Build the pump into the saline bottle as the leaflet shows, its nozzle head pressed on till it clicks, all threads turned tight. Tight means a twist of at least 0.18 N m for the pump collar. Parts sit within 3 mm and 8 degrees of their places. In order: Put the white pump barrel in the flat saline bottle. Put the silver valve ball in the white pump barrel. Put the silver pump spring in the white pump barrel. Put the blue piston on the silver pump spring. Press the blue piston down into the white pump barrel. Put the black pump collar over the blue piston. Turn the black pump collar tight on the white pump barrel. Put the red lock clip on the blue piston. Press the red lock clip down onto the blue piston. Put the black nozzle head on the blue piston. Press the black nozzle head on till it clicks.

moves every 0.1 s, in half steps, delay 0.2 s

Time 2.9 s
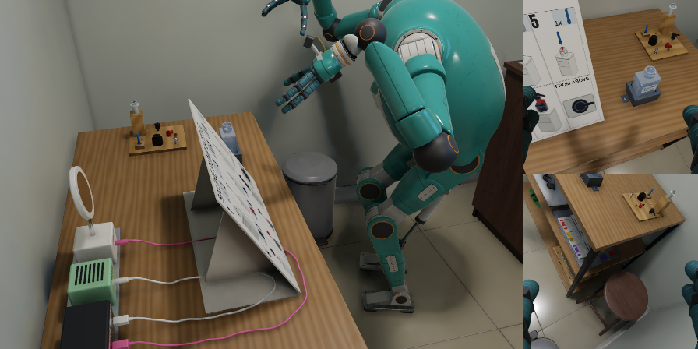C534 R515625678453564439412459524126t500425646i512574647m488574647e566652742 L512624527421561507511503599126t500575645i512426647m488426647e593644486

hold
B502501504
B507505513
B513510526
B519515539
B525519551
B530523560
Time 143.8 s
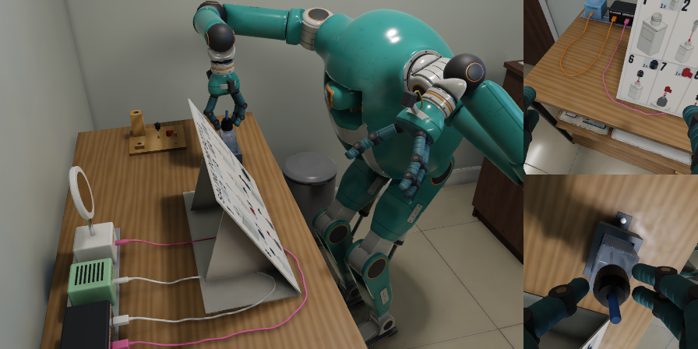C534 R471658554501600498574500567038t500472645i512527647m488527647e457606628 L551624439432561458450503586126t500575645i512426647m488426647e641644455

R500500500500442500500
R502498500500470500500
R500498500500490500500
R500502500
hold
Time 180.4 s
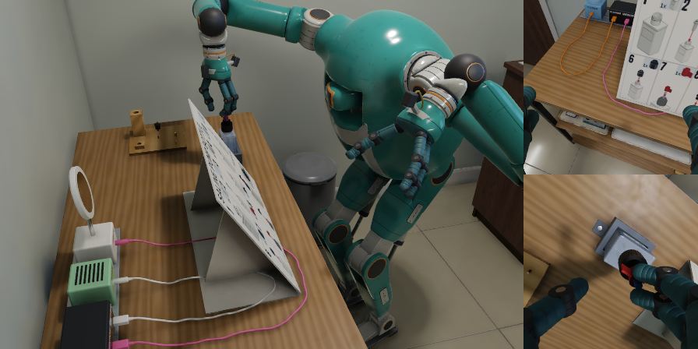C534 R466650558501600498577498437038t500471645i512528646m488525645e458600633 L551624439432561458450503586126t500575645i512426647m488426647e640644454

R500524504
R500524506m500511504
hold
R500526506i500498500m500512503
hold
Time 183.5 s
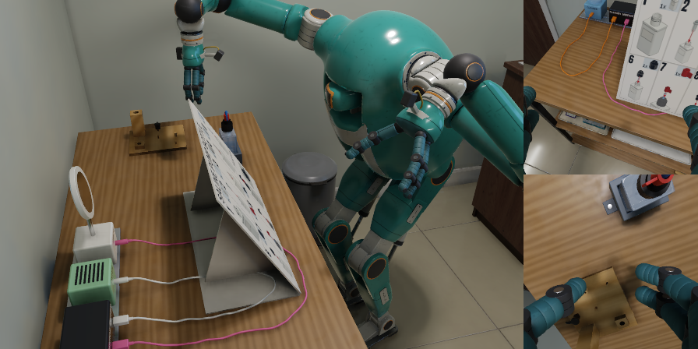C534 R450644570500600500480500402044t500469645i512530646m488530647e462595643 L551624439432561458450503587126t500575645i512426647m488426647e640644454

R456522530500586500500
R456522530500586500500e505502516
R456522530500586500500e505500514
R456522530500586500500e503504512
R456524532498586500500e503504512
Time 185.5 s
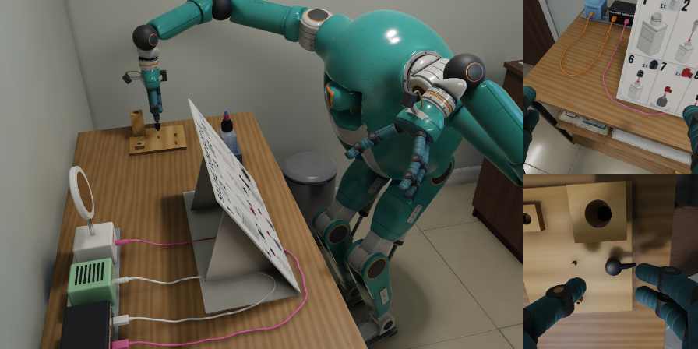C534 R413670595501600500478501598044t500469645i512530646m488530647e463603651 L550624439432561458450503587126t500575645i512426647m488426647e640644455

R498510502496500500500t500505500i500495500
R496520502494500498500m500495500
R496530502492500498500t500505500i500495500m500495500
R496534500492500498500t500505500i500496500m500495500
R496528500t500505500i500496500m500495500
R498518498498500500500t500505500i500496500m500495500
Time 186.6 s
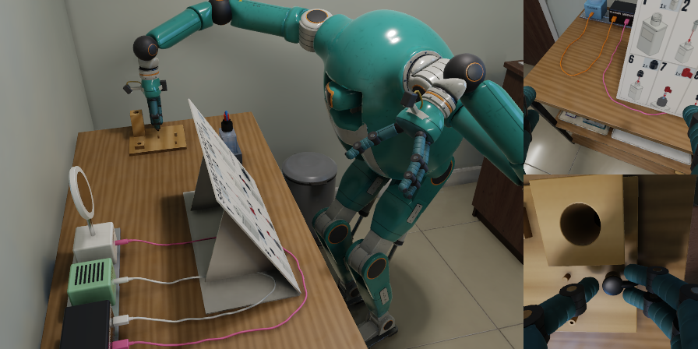C534 R412679596502600493478507597020t500482645i512519646m488518647e462607652 L551624439432561458450503587126t500575645i512426647m488426647e640644455

Rt500501500i500496500m500497500
Rt500499500i500496500m500499499
Ri500496500
Ri500495500m500500499
Ri500495500
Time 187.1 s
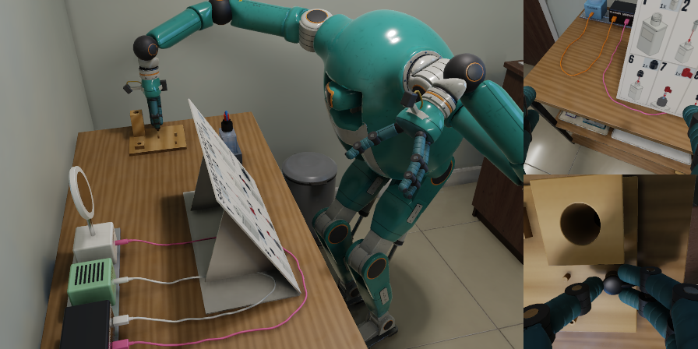C534 R412679596502600493478507597013t500485646i512515646m488515647e462607652 L551624439432561458450503587126t500575645i512426647m488426647e640644455

R500498500t500504498i500499499m500498499
R500492500t500505498m500497499
R502482498t500506498
R507464490t500504499i500498499
R513446479500498500500
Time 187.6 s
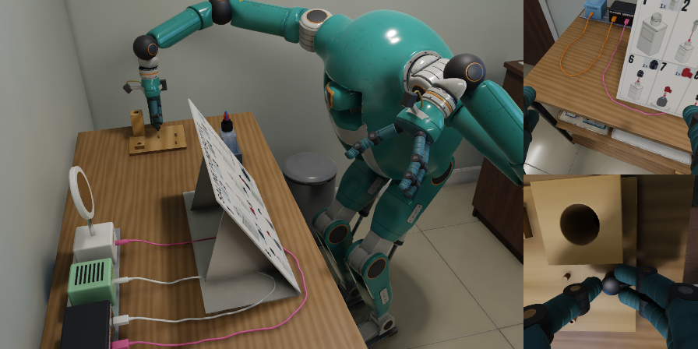C534 R412679596502600494478507597012t500484646i512512647m488514646e463607652 L550624439432561458450503587126t500575645i512426647m488426647e640644455

R522434463502498500500i500496499m500496499
R531430448502496500500e497468476 Le502500500
R539434434502496500500i500497499
R546440426504496500500
R550446418
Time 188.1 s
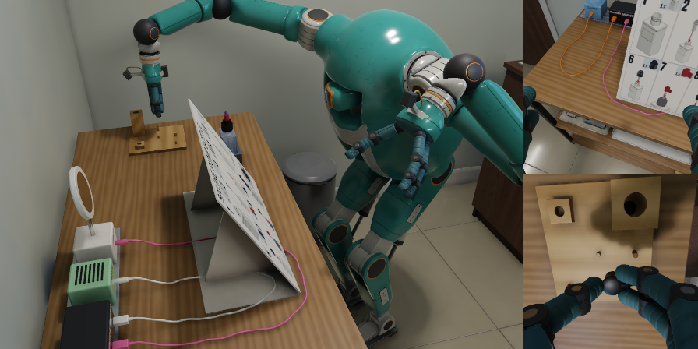C534 R417664588502600494476506597011t500485645i512512646m488514646e462601650 L550624439432561458450503586126t500575645i512426647m488426647e640644455

R550450414502496500500
R550454416502496502500
R552456415502496500500e495474434
R553460413502496500500
R550462414
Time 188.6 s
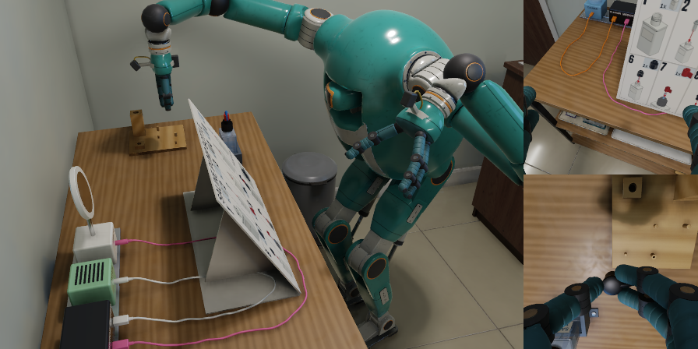C534 R430649566501600497473503596011t500485645i512512646m488514646e460595636 L550624439432561458450503586126t500575645i512426647m488426647e641644454

R548468418502498500500
R544476428502496500500
R533484446
R520490467
R509496484500500500500
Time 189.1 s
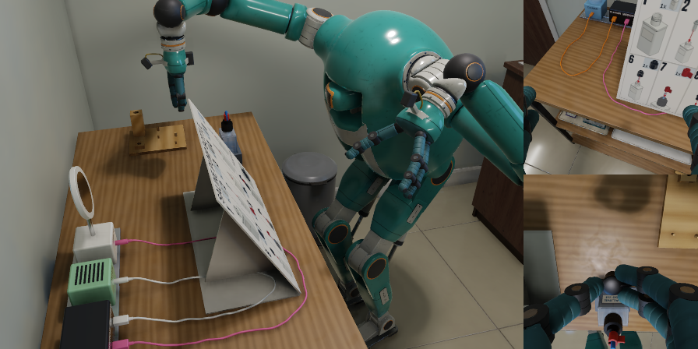C534 R443640545500600499470501595011t500485645i512512646m488514646e460590616 L551624439432561458450503586126t500575645i512426647m488426647e640644454

hold
hold
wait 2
B499500500
B490500500
B475500500
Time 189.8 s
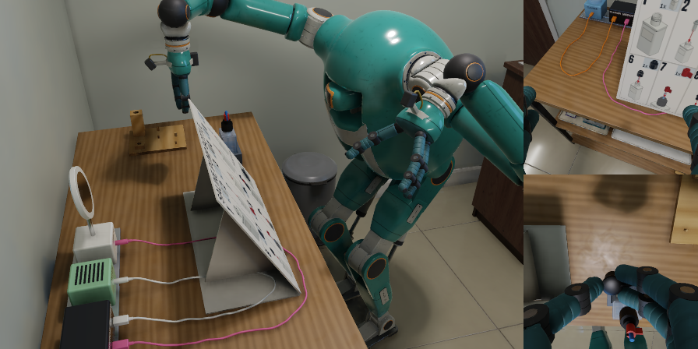C534 R447638539500600500469501595011t500485645i512512646m488514646e461590612 L551624439432561458450503587126t500575645i512426647m488426647e640644454

B461500499
B452500499
B450500500
B456500500
B470500500
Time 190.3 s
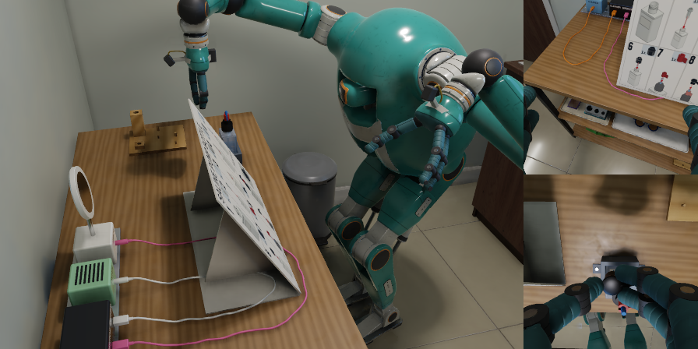C534 R460638547500600500469501595011t500485645i512512646m488514646e474590620 L564624447432561459450503587126t500575645i512426647m488426647e653644462

B487500500
hold
hold
hold
hold
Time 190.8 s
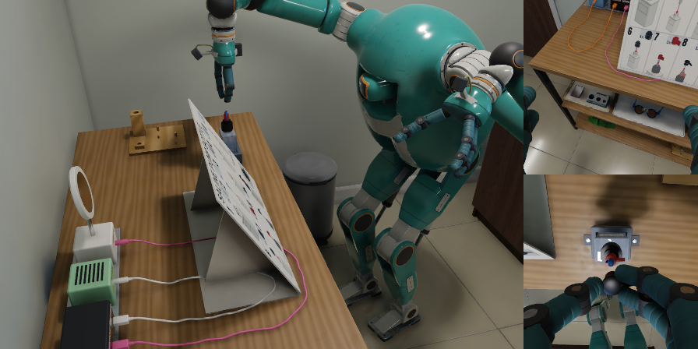C534 R472638554500600499469501595011t500485645i512512646m488514646e487590626 L576624454432561458450503587126t500575645i512426647m488426647e666644468

hold
hold
hold
R500504500
R502506500
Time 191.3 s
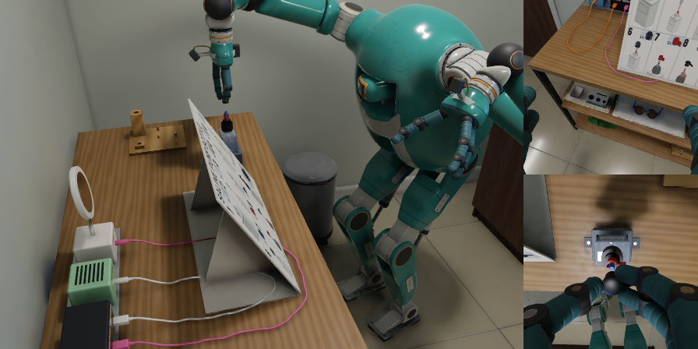C534 R471638553500600500469501595011t500485645i512512646m488514646e486590626 L575624453432561459450503587126t500575645i512426647m488426647e665644468

R500510500500502500500
R500514500
R500516500
R500516500500502500500
R500512500
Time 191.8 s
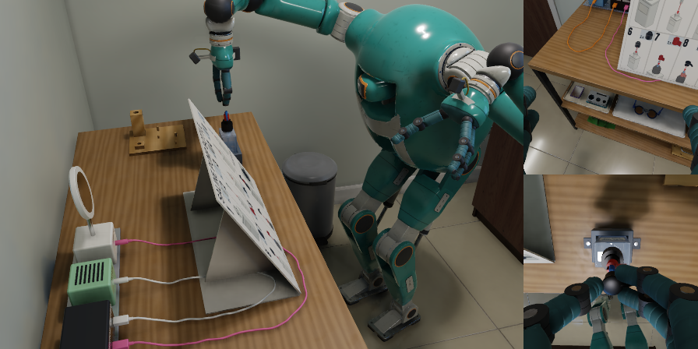C534 R472640553500600500470501595011t500485645i512512646m488514646e486591626 L575624453432561459450503587126t500575645i512426647m488426647e665644468

R500508500
R500504498
hold
R500500500
hold
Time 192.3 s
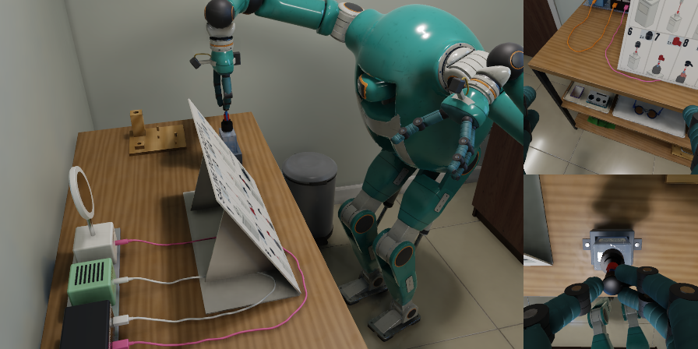C534 R472643553500600500471501596011t500485645i512512646m488514646e485592626 L575624453432561459450503587126t500575645i512426647m488426647e665644468

hold
R500502500
hold
R500504500
R500506500
R500508500
R500506500
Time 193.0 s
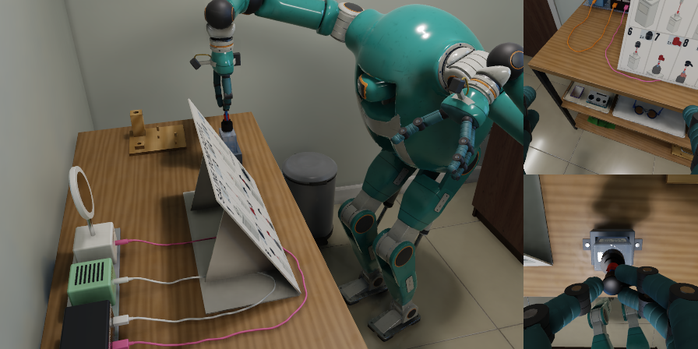C534 R472644553500600499471501596011t500485645i512512646m488514646e485592627 L575624453432561459450503587126t500575645i512426647m488426647e665644468

R500506500
R500506500m500495498
R500506500t500504499i500497499
Rt500505499
hold
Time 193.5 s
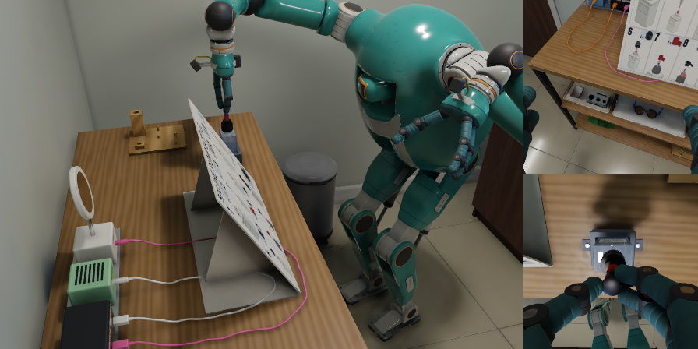C534 R472645553500600499471501596010t500485645i512512646m488513646e485593627 L575624453432561459450503587126t500575645i512426647m488426647e665644468

hold
R500506502t500510496i500494497m500492497
R500508502t500516492i500489495m500488495
R500510502t500519491i500487495m500486494
R498510502m500486494
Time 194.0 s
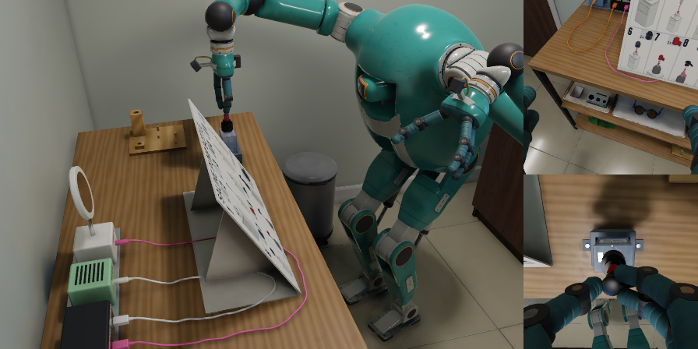C534 R472645553500600499471501596010t500485646i512511646m488513646e485593627 L575624453432561459450503587126t500575645i512426647m488426647e665644468

R498512502
hold
R500510502
R500510502
hold
